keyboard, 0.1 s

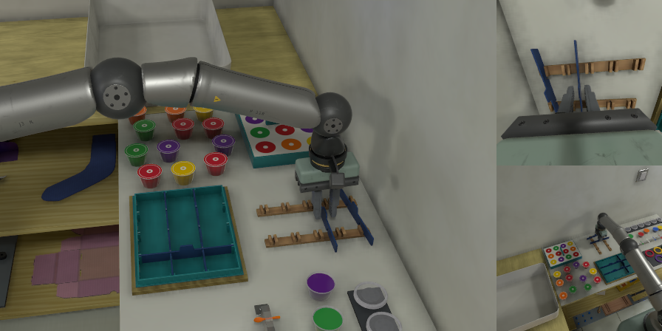R 157 808 925, 5 100 1, -98 5 -17, 20. Camera 843, 1 60 80, 100 -1 0

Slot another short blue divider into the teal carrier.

> x20
